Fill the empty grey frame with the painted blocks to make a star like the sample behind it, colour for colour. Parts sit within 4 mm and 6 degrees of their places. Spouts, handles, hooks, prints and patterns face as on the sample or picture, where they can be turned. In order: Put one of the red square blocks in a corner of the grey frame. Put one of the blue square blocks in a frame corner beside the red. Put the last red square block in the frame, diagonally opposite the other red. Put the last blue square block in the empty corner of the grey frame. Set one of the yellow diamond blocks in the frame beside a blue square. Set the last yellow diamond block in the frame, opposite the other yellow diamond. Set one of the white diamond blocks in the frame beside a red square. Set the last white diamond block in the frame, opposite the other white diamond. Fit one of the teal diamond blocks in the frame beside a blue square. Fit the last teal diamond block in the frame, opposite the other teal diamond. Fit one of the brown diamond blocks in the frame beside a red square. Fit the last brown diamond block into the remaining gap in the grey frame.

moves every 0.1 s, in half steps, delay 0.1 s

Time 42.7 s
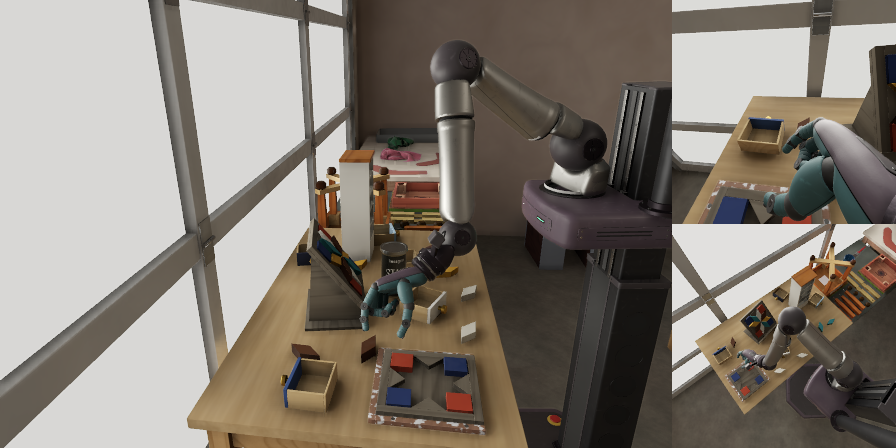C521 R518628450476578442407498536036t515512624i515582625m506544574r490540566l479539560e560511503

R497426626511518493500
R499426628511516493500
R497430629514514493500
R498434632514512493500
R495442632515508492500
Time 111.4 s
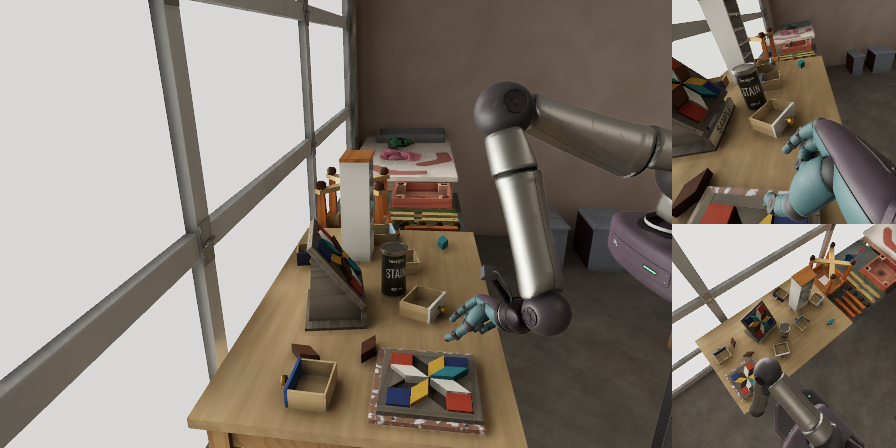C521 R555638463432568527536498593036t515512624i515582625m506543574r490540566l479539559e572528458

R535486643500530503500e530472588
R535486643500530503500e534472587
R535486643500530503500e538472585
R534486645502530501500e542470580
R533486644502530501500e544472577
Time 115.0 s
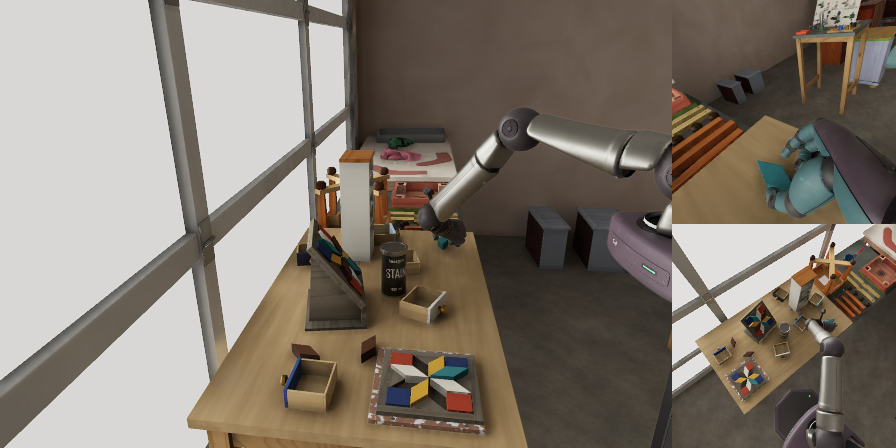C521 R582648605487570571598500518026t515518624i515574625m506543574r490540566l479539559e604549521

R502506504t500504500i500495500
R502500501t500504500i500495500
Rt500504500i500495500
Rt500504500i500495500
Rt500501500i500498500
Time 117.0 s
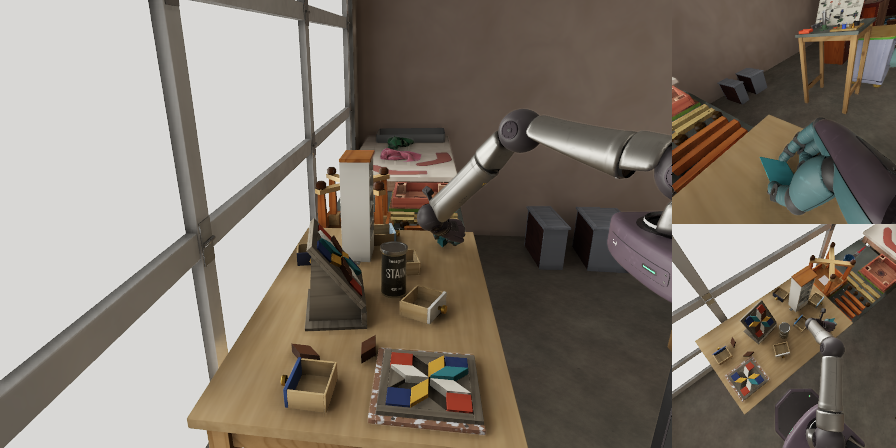C521 R581647605485569571598500520016t515524624i515566625m506544563r490542557l478541552e604549521

R486448415504468501500r500501499l500501499
R480458388504462501500
R475468369504458501500
R469476361504456501500e476426448
R469480358504458501500
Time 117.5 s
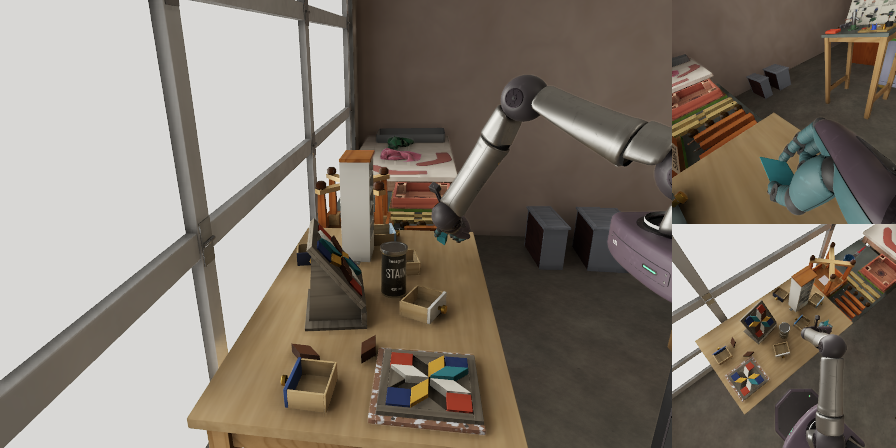C521 R577638587469567567590499543016t515524624i515566625m506545563r490543556l478542551e602530515

R466482358503458503500
R463482358502458501500
R462482360502458501500
R461482361500458500500
R461484361500458500500
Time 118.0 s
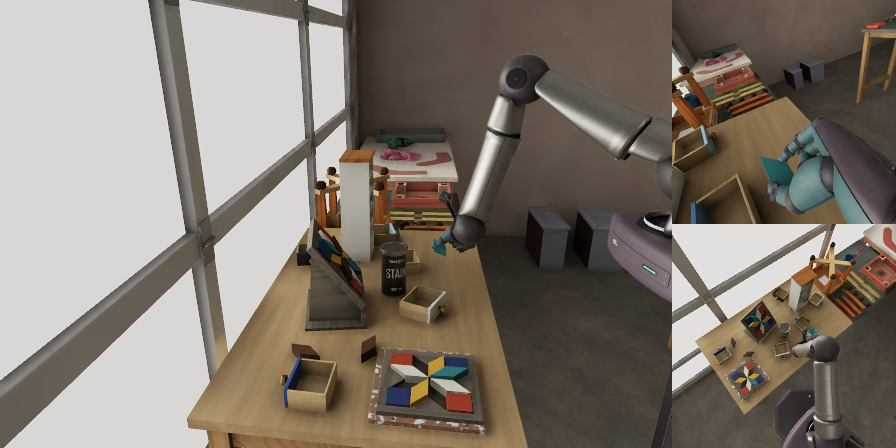C521 R568635558450566557574499567016t515524624i515566625m506545563r490543556l478542551e597519504

R459486363500458500500
R458486361500458500500e477484456
R458488361500456500500
R459490363500456500500
R461492364500456500500
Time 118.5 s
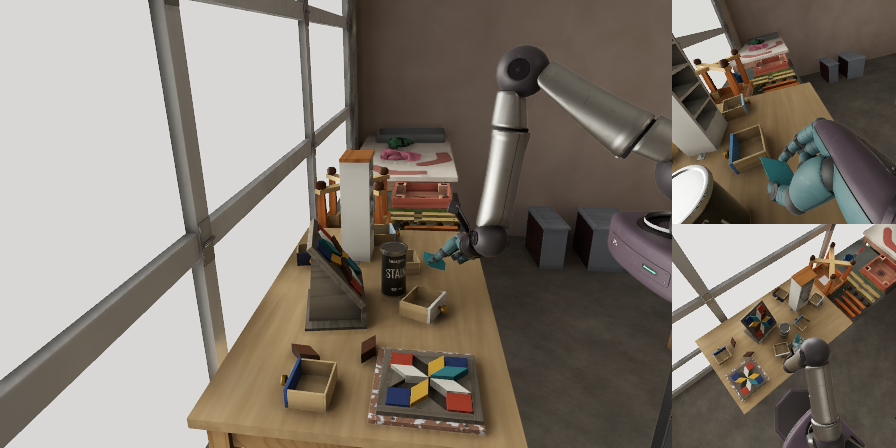C521 R559632530436566540552499585016t515524624i515566625m506545563r490543556l478542551e592515495

R461494364500454500500
R461496361500454500500
R462498363502452501500
R462500363502452501500
R462500363500452500500
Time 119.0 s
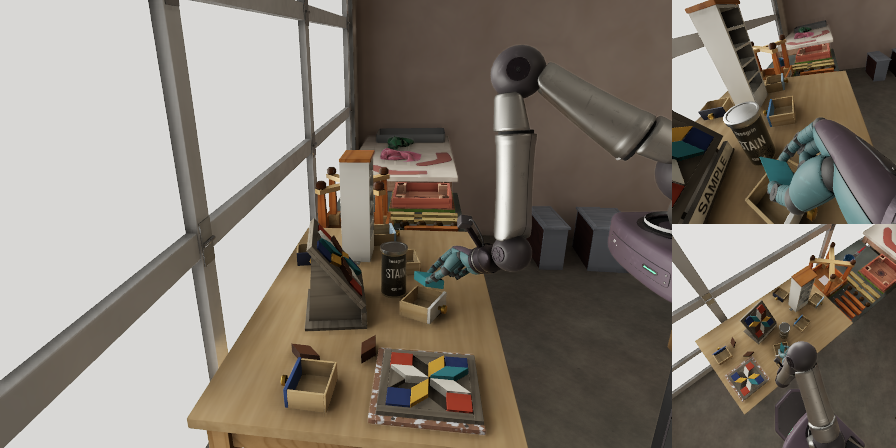C521 R551631502427566518523498597016t515524624i515566625m506545563r490543556l478542551e586515485

R459502363500452500500
R459504363500452500500
R459506363499452502500e475518452
R458506364499454502500e476518451
R457506366500454503500e478516452
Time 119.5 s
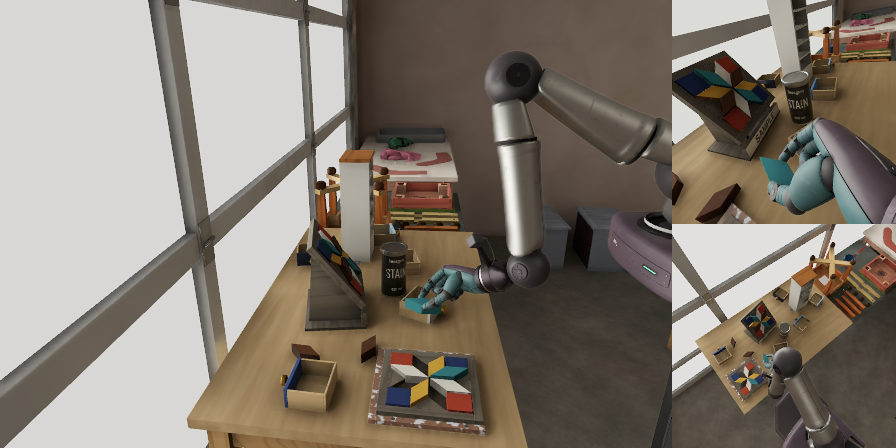C521 R543632474425566494490498600016t515524624i515566625m506545563r490543556l478542551e580517474

R454506366500454503500
R451510366502454501500
R450514368500456500500
R452520380499458502500
R458528401499460502500
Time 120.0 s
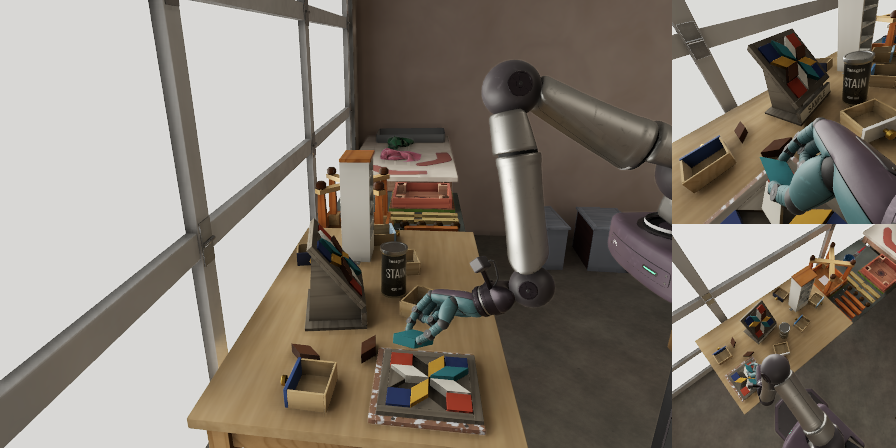C521 R533634446430565472461497592016t515524624i515566625m506545563r490543556l478542551e576520464

R470532430499468502500
R483530459500474500500
R493524481500484500500
hold
hold
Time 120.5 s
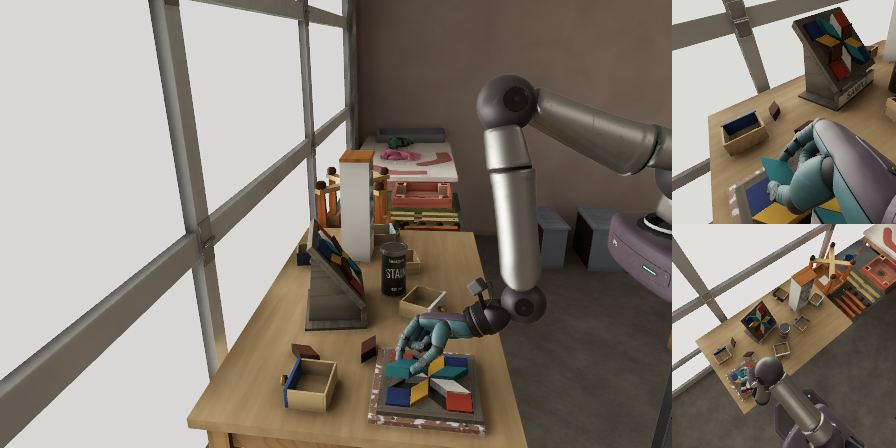C521 R528640434436565459444497583016t515524624i515566625m506545563r490543556l478542551e573526459

hold
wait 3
R502498504
hold
hold
hold
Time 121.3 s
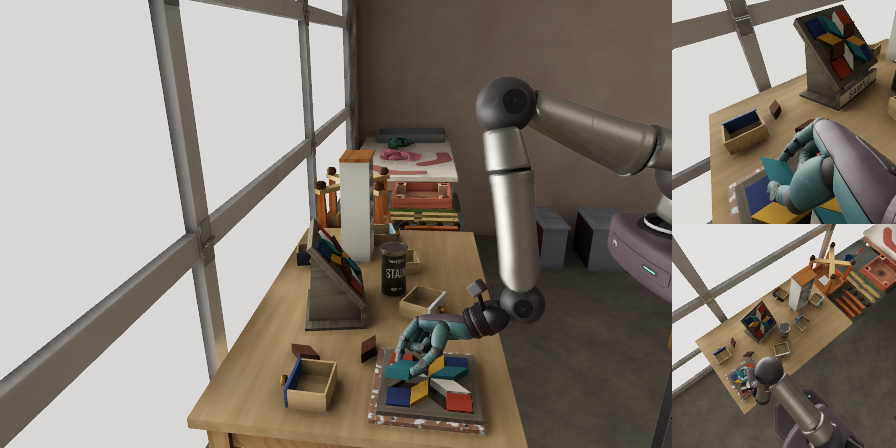C521 R528640434437565458443498582016t515524624i515566625m506545563r490543556l478542551e573527459

hold
R503512503
R503522503499498502500
R506526502
R507518504
R512510502
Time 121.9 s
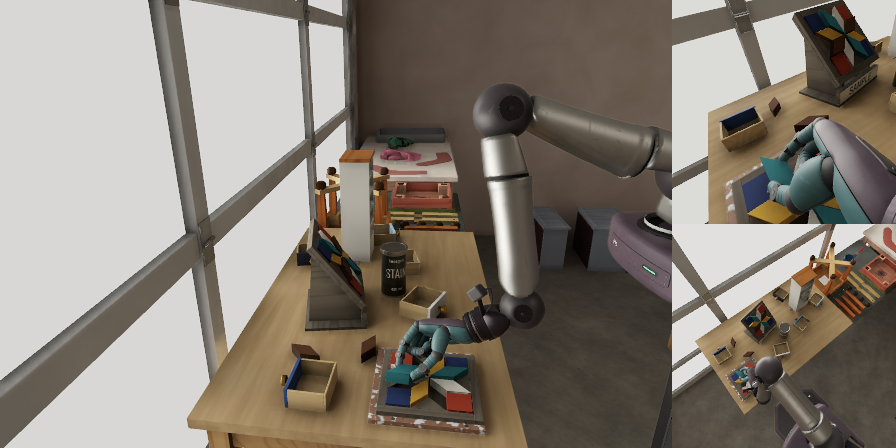C521 R528644434437565457443498582016t515524624i515566625m506545563r490543556l478542551e572529460

R513506503
R513508503
R509512502501502498500
R502512501502500494500
R498508499502500491500
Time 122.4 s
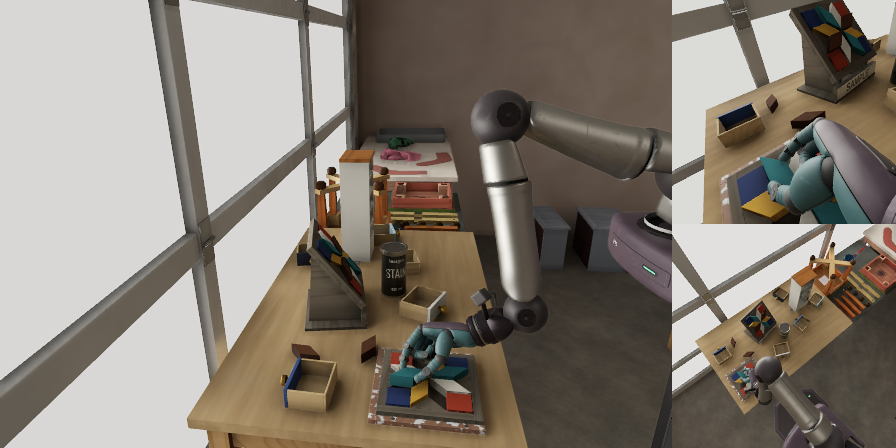C521 R530646435437565458443498582016t515524624i515566625m506545563r490543556l478542551e571532460

R498504499502500491500
R500500500
hold
hold
hold
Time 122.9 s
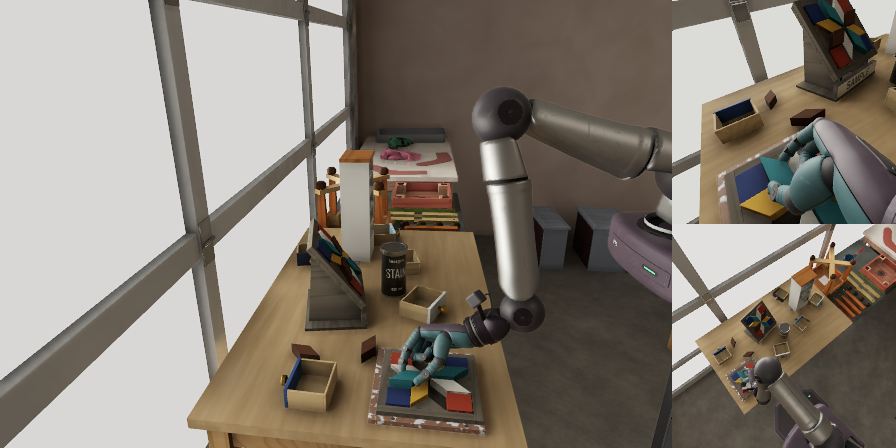C521 R529647434440568459443499582016t515524624i515566625m506545563r490543556l478542551e571531459

R500500500t500506499i501494499
R500502500500500497500t499500500i500499500
Rt500498500i500502500
Rt500496500i500504500
Rt501490500i500512500m500499503r500499502l500499501
R502496501t500488500i500514500m500500506r500497503l501498505
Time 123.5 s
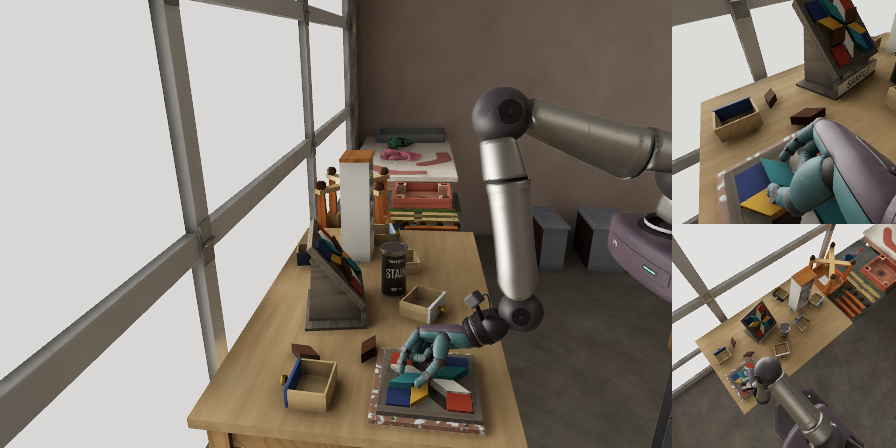C521 R529647434440569459443500582021t515521624i515569625m506545563r490543556l478542551e571531459

R502488501t500492500m500499507r500498506l500499504
R500478503t500497500m500500506r500499504l501498504
R497472513499498502500i500501500m500500505r500500503l501499504
R494472526497496503500r500500502l501499504
R488478551496494505500m500500502r500500502
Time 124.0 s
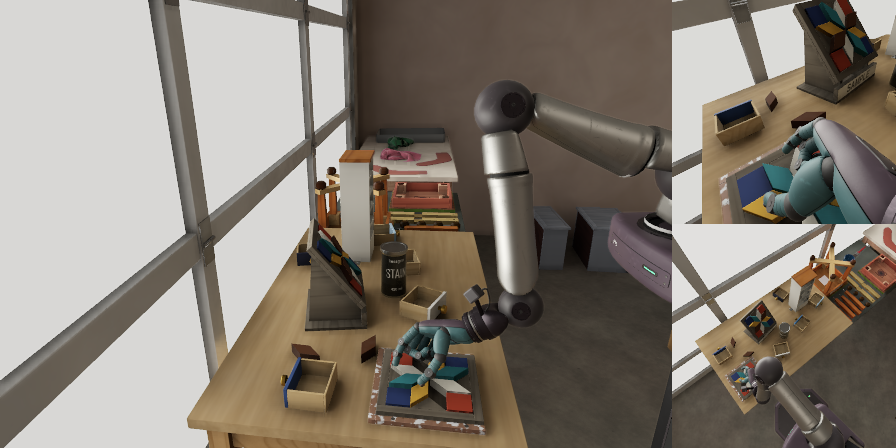C521 R529644435440569458442500582036t515512624i515582625m506544573r490540562l479539557e572528459

R482484574498494506500r500500502
R475486594496494505500r500500502l500500501
R470486609497492503500r500500502
R467488616500490500500
R467490619504490495500
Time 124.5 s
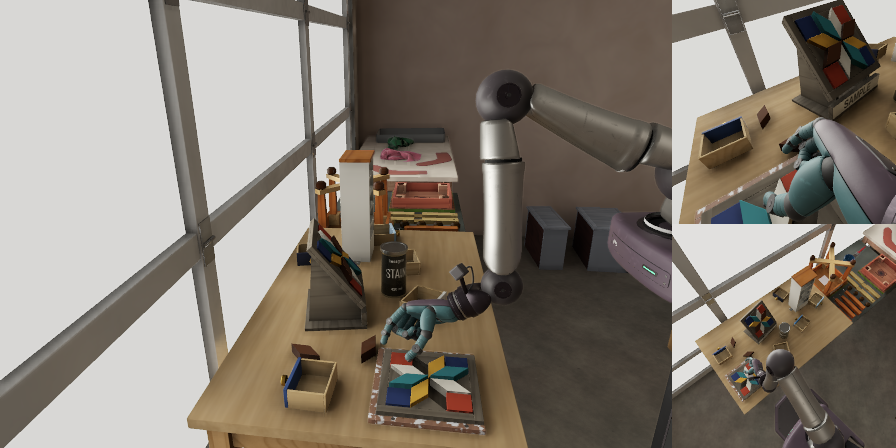C521 R524641450441566454439500579036t515512624i515582625m506544574r490540565l479539559e575525470

R470492609508492491500
R475490591509494489500
R480492567509494489500
R485498542508496491500
R491500523
